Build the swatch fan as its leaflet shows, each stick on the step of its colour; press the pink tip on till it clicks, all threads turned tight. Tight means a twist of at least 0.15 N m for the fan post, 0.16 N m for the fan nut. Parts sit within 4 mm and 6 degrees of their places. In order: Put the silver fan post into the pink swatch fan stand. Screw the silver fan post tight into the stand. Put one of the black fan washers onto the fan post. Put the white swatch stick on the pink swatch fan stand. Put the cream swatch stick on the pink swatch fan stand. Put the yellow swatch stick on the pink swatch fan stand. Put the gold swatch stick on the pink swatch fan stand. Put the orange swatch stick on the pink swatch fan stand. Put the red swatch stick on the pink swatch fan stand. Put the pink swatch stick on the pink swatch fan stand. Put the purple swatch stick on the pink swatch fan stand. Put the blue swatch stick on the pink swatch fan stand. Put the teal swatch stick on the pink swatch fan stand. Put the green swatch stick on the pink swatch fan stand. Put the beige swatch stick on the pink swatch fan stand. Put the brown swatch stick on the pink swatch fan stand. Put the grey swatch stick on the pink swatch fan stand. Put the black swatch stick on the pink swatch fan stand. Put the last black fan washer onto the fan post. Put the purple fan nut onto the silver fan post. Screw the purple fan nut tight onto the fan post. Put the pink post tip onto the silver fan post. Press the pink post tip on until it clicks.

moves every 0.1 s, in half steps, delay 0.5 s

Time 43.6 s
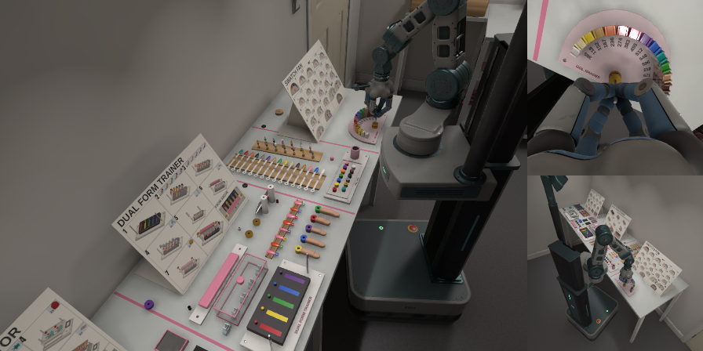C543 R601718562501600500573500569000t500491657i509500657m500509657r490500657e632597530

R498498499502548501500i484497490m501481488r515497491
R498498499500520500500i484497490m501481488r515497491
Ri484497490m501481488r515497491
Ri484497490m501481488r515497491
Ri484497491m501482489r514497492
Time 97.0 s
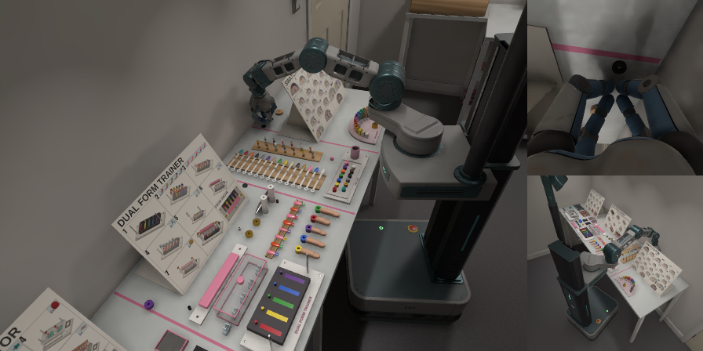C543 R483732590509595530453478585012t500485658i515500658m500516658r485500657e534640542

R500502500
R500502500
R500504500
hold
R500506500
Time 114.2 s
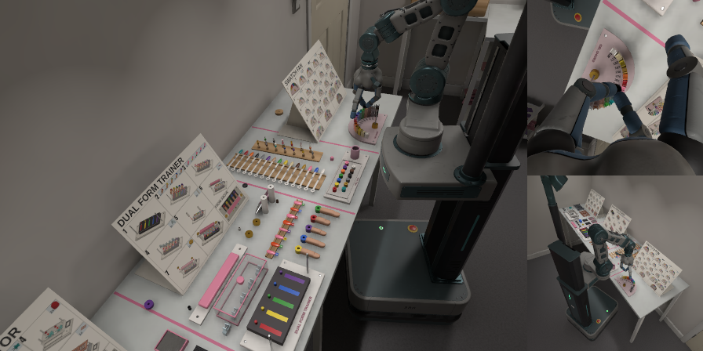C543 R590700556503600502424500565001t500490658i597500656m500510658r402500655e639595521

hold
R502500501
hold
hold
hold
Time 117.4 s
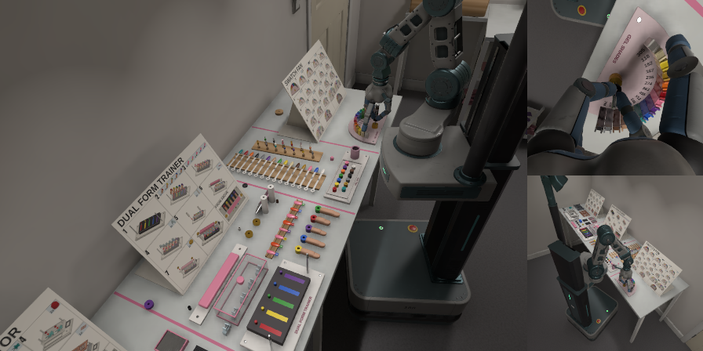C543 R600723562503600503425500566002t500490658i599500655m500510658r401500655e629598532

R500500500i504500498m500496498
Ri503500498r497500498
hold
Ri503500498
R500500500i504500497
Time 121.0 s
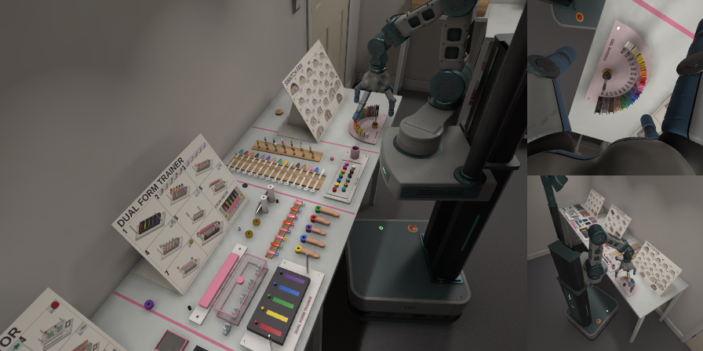C543 R593706557502600503433499574141t500420658i624500638m500579658r376500638e638596522

R424502424498538503500
R427502422497538500500e444512493
R430506419497538500500
R434508417498538503500
R435512418498538503500
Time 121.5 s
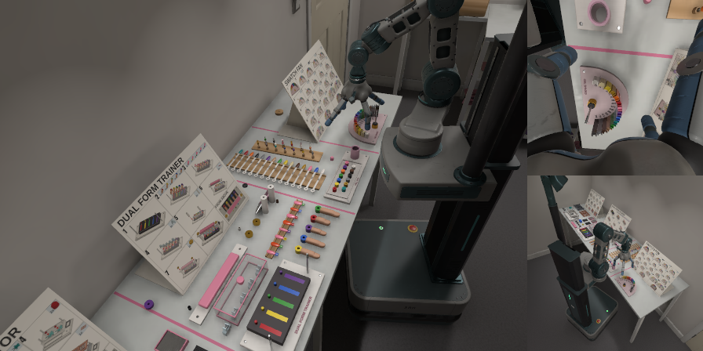C543 R571706540503600503463499593142t500420658i624500638m500580657r376500638e627596525

R438518418497538500500e429514487
R441526417497538500500e421516484
R440532419499536502500
R446540423499534502500
R453546431500530500500e426526470
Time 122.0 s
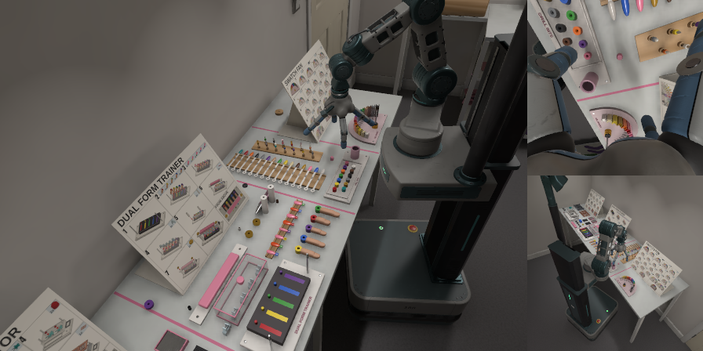C543 R553707518502600500497500600142t500420658i624500638m500580657r376500638e611599524

R463550445500526500500e435526471
R468548458499520502500e447526475
R481544472500514503500e462524478
R488540482500510503500e474524482
R494530491
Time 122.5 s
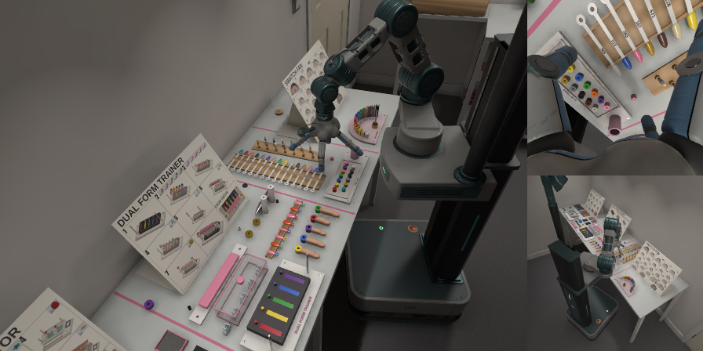C543 R537717495503600499533500594142t500420658i624500638m500580657r376500638e587606516

R498518496
hold
R500502500
hold
hold
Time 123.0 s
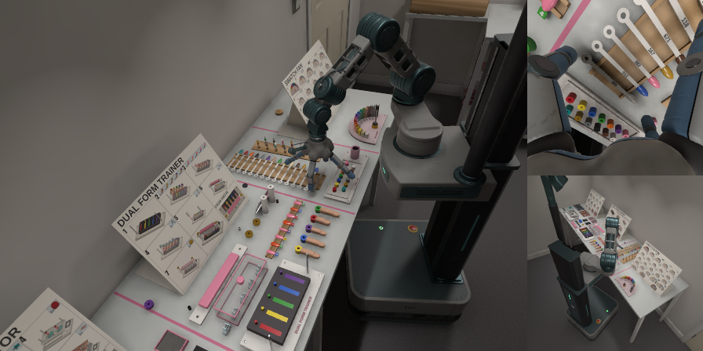C543 R531728487502600499545499589142t500420658i624500638m500580657r376500638e577612510

R500508500
R500516497
R500522497
R500522497498498499500
R500518500
R500512500500500500500
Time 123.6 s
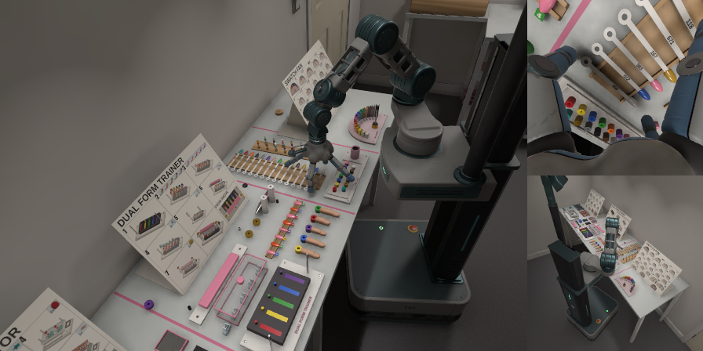C543 R531729487502600499544500590142t500420658i624500638m500580657r376500638e576613510

R500506500
hold
hold
Rt500504499m500495500
hold
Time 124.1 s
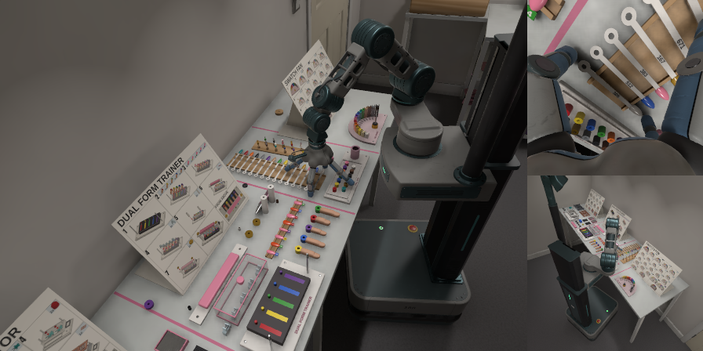C543 R531735486502600499544500590142t500420658i624500638m500580657r376500638e573616509

Rt500504500m500495500
hold
Rt500502500i499500501m500497500r501500501
Rt500502500
R500498500i498500502r502500501
R500490500r501500501
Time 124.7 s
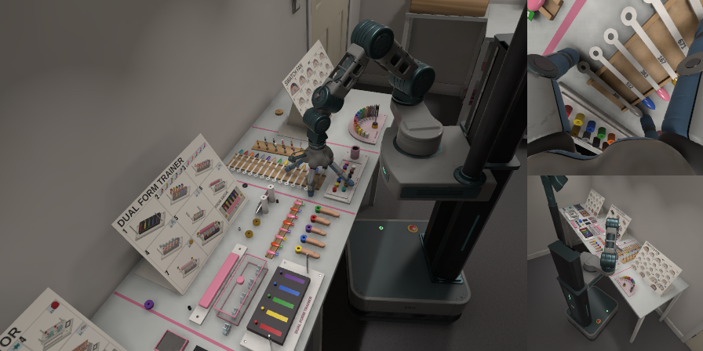C543 R531735486502600499544500590132t500424657i624500638m500575657r376500639e573616508

R502476501r502500501
R504456508500494500500r502500502
R507438517500486500500
R517430534500470500500
R526430550500454500500
R534438563500442500500
R538448571498436499500r499500499
R540460572498436499500
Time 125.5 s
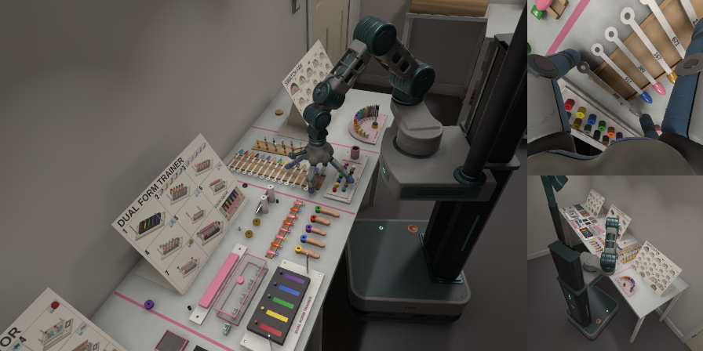C543 R532730487502600499542500591132t500424657i622500640m500575657r379500640e576613510

R540468572500434500500
R540476572500434500500r501500501
R541482570500434500500
R541488570500434500500
R541492570502434501500r499500499
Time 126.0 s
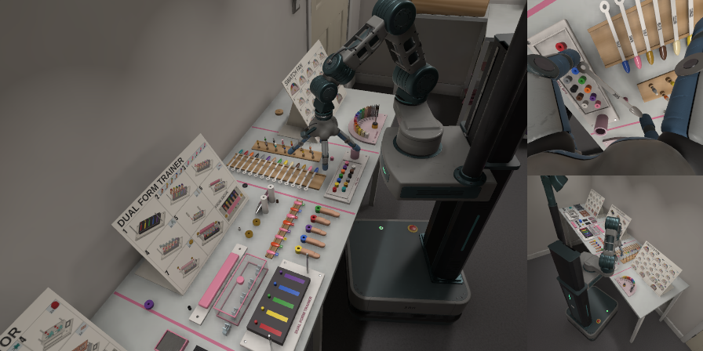C543 R540711503502600498494502600132t500424657i622500640m500575657r379500641e594601522

R541494570502434501500
R541496570500434500500
R541496570500434500500
R541498570502434501500
R543500567502434501500r501500501
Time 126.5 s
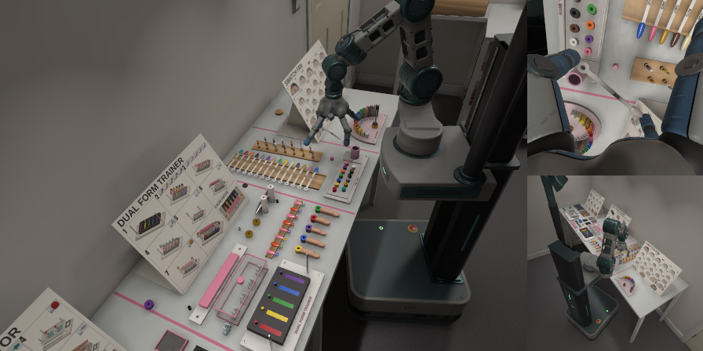C543 R551706522501600499437502578132t500424657i622500640m500575657r380500642e608597527

R543500564502434501500
R545500558502434501500
R548500551503434500500r499500499
R552502537503434500500
R556502525501434498500
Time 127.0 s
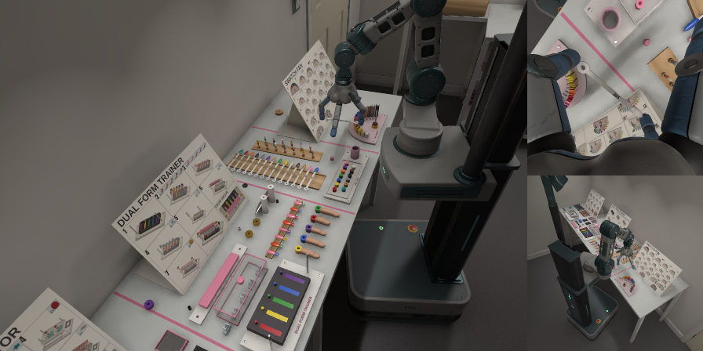C543 R561705539500600499406501533132t500424657i622500640m500575657r379500640e617596529

R558502509501436498500
R557504496501442498500
R552504485500450500500
R545502481500460500500
R537502482501470498500e531502473
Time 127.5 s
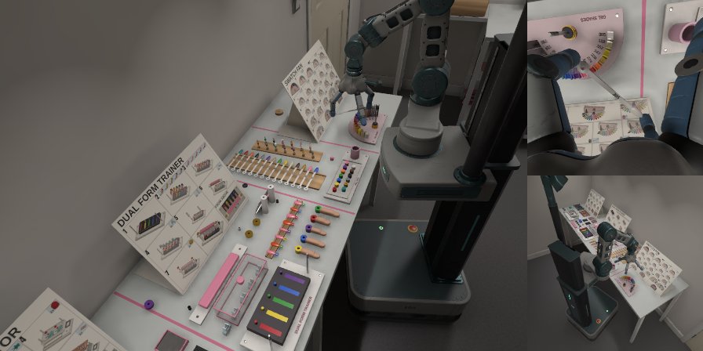C543 R573705554500600500404499473132t500424657i622500640m500575657r379500641e625596529

R529502483501476498500e522502476
R517502490500484500500e513500482
R513500492500492500500e506500485
R505500496498496499500e498500489
Re494500491
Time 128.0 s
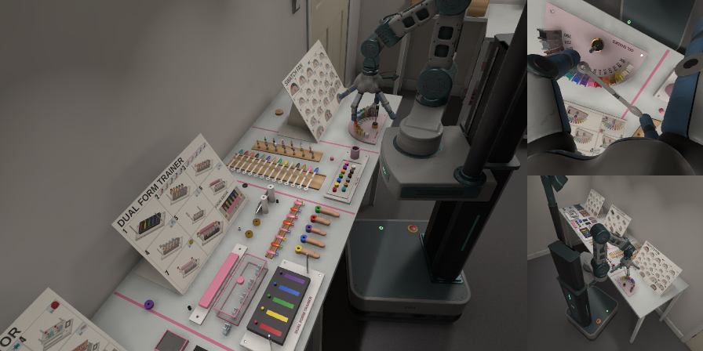C543 R587706553500600500429500430132t500424657i622500640m500575657r378500640e635595524

Re493498493
Re494498491
Re496498492
Re497500490
hold
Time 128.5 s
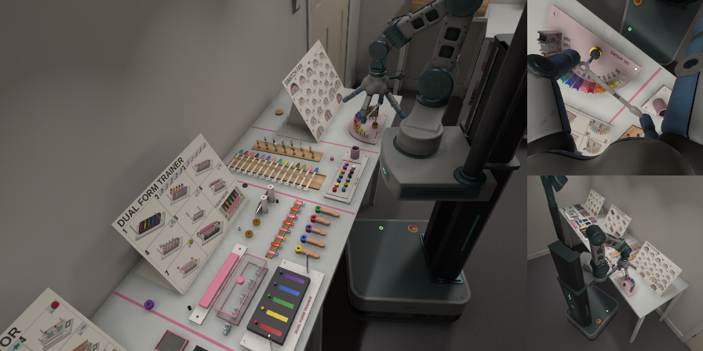C543 R592706550500600500439500420132t500424657i622500640m500575657r378500640e640596521

hold
R500506500502498501500
R498514499502496501500
R501520498500496500500
R501524498
R500524500500498500500
R500522500
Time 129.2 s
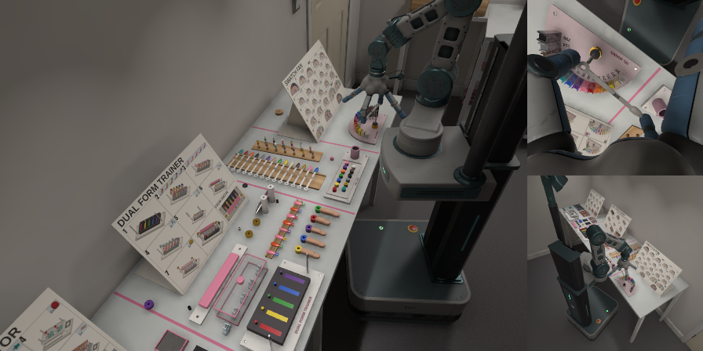C543 R592707550500600500439500420132t500424657i622500640m500575657r378500640e640596521

R500516500
R500512500
R500508500
R500506500
hold
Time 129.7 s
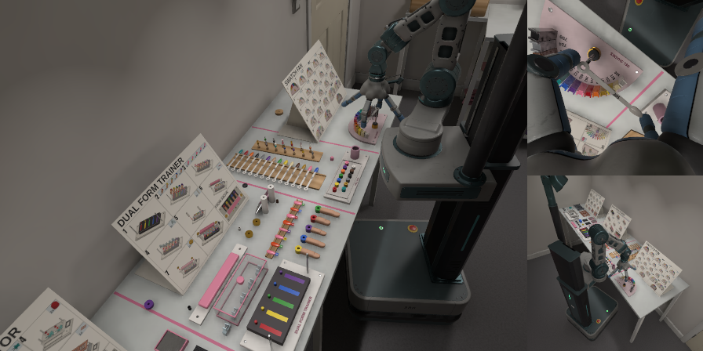C543 R592712550500600500442500419132t500424657i622500640m500575657r378500640e635596524

hold
hold
R500508500
R500516500e489508502
R500526500e481512506
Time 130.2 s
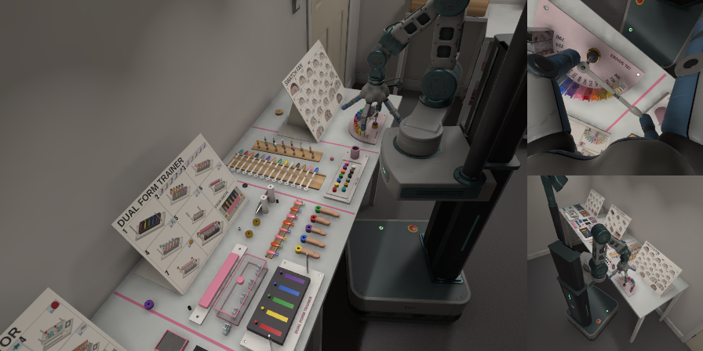C543 R592715550500600500442500419132t500424657i622500640m500575657r378500640e633596525

R501534498e475514512
R497536500e474514513
R497534500e476518510
R501526498t500502500m500497500e483514507
R501522498e487514505
